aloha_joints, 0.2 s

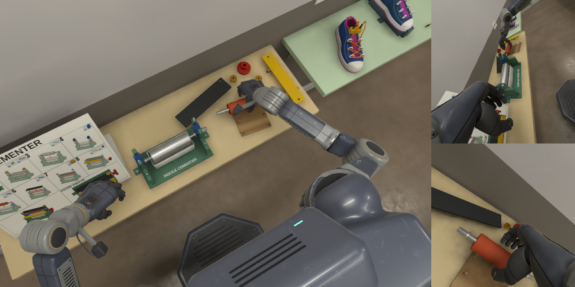R joints 75 52 -96 93 30 -56 36, 512 -321 886, 0 0 -100, 99 -14 0, 56, tips 15 11 124, 21 82 125, 4 82 125, -13 83 122, -27 84 109. L joints 81 47 -70 120 78 -94 -32, 362 221 1040, 0 0 -100, -51 86 0, 34, tips 15 -22 125, 21 -71 126, 4 -71 126, -12 -72 122, -27 -74 109. Torso joints 660. Base. Camera 140 46 1908, 26 -18 -95, -49 -87 2
[1.415, 0.816, -1.215, 2.098, 1.364, -1.640, -0.554, 0.35, 0.015, -0.022, 0.125, 0.021, -0.071, 0.126, 0.004, -0.071, 0.126, -0.012, -0.072, 0.122, -0.027, -0.074, 0.109, 1.309, 0.899, -1.674, 1.629, 0.529, -0.979, 0.634, 0.58, 0.015, 0.011, 0.124, 0.021, 0.082, 0.125, 0.004, 0.082, 0.125, -0.013, 0.083, 0.122, -0.027, 0.084, 0.109, 0.660, 0.000, 0.000, 0.000]

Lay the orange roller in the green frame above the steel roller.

[1.415, 0.815, -1.215, 2.098, 1.364, -1.640, -0.554, 0.35, 0.015, -0.023, 0.125, 0.021, -0.071, 0.126, 0.004, -0.071, 0.126, -0.012, -0.072, 0.122, -0.027, -0.074, 0.109, 1.312, 0.878, -1.688, 1.604, 0.509, -0.951, 0.630, 0.58, 0.015, 0.011, 0.124, 0.021, 0.082, 0.125, 0.004, 0.082, 0.125, -0.013, 0.082, 0.122, -0.027, 0.085, 0.109, 0.660, 0.000, 0.000, 0.000]
